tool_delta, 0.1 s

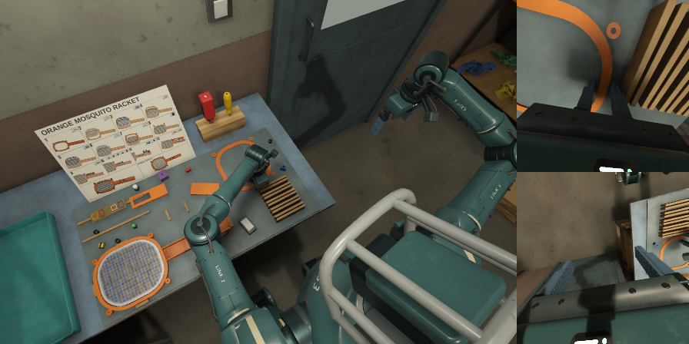R 418 664 511, 0 100 0, -87 0 -48, 110. L 21 968 446, 0 100 0, 48 0 -88, 28. Base. Camera 989, 3 89 46, 100 -3 0

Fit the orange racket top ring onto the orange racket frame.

R500500500 L500500500500500500472 B500500500
